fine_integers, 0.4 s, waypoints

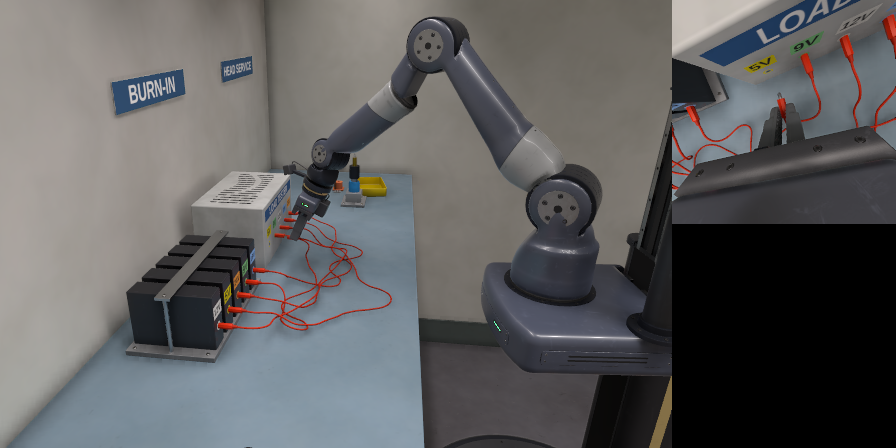R 576 -270 81, 38 -8 -92, -20 -98 0, 9. Camera 446 864 557, 3 -93 -37, -100 -3 1
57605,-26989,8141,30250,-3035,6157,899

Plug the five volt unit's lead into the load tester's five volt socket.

60195,-27002,6477,30548,-1590,6204,1
